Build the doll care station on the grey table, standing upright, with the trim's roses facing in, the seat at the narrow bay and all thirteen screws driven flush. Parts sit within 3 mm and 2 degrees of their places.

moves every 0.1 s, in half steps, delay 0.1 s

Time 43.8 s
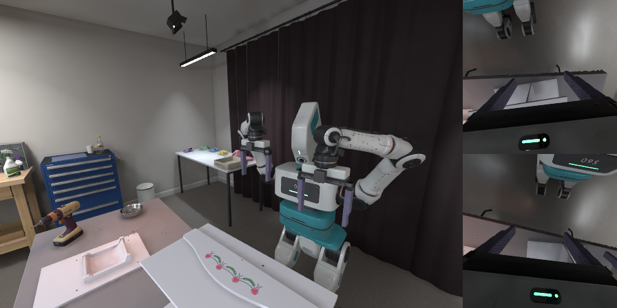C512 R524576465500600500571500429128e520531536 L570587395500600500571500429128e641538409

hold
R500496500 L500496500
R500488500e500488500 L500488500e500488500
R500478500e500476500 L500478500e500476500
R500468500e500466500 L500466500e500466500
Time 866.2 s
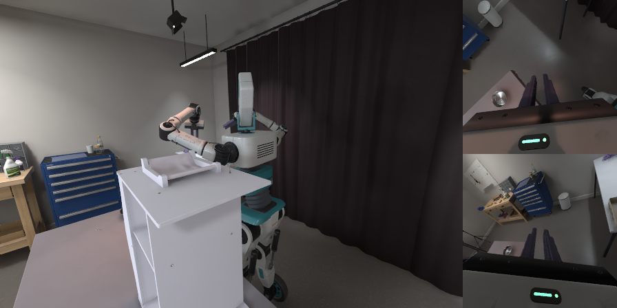C512 R478534680417547529553555564018e597544651 L427553603487589543599511509018e410522510

B565500494
B561500494
B557499494
B554499495
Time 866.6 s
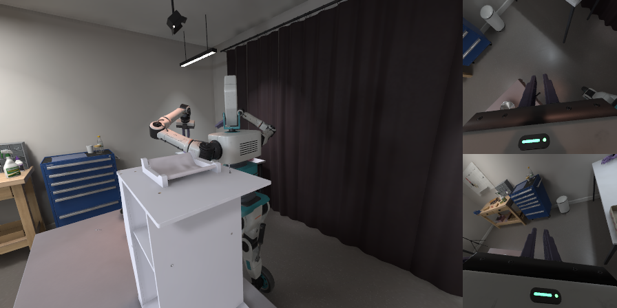C512 R458534702417547531555555563018e574544673 L405553627488589543599510507018e385522537

B550500495
B546500495
B541500496
B536500497
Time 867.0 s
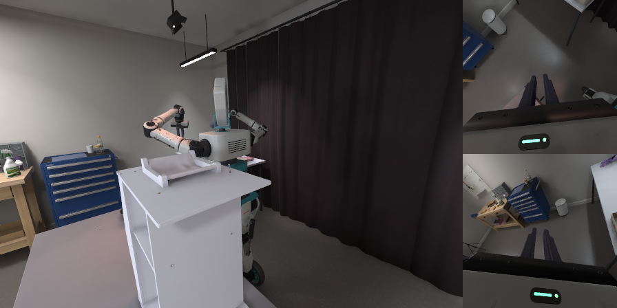C512 R447534717418547532556555562018e564544684 L392553642488589543599510505018e373522549

B530500497
B525500497
B520500498
B514500499
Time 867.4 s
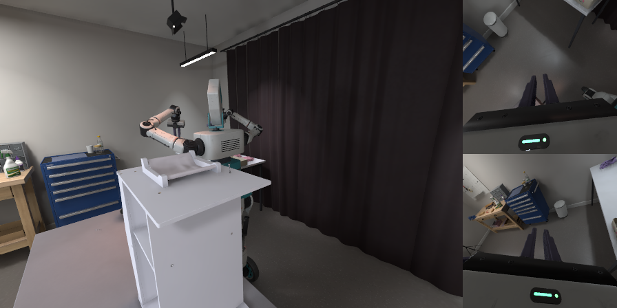C512 R438534727418547533556555561018e555544693 L383553653489589544599511504018e363522560

B508500499
hold
hold
hold
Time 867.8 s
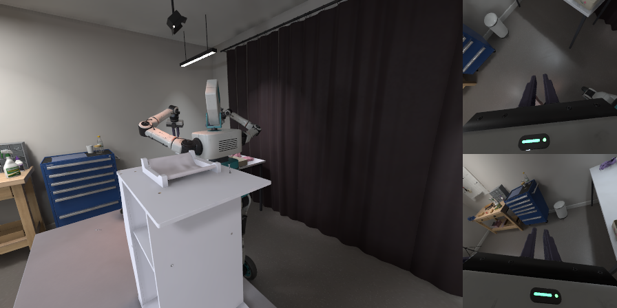C512 R436534730418547533556555561018e553544695 L381553656489589544599511504018e360522564

hold
hold
E502500
E516499
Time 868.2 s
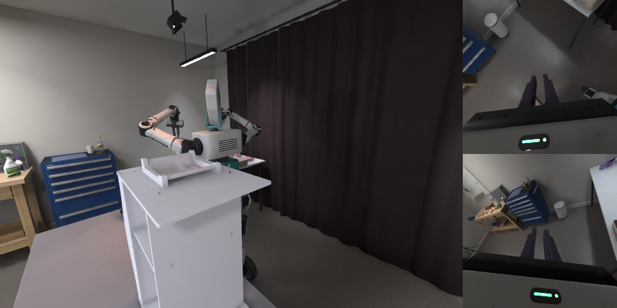C512 R436533730418547533556555561018e553544695 L381553656489589544599511504018e360522563

E539498
E568496
E597495
E622494
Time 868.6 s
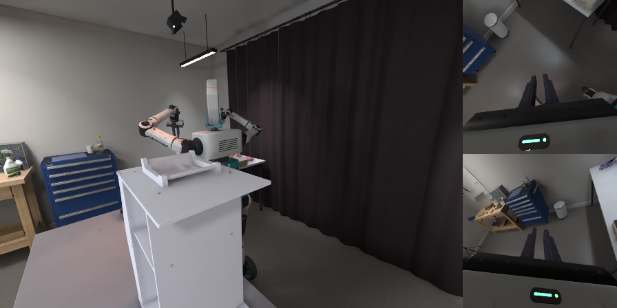C512 R436533730418547533556555561018e553544695 L381553656489589544599511504018e360522563

E643494
E657493
E665492
E665492
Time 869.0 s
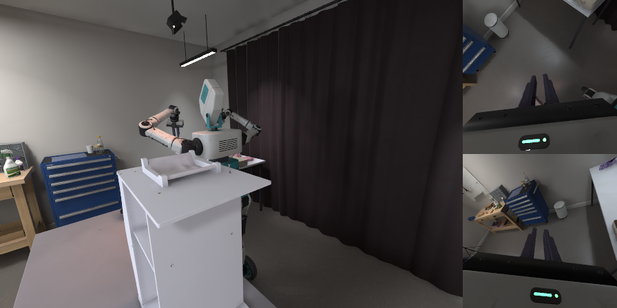C512 R436533730418547533556555561018e553544695 L381553656489589544599511504018e360522563

E657493
E643493
E623494
E598495
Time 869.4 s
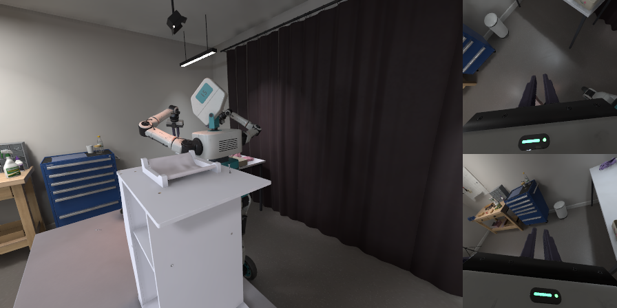C512 R436533730418547533556555561018e553544695 L381553656489589544599511504018e360522563

E568497
E538498
hold
hold
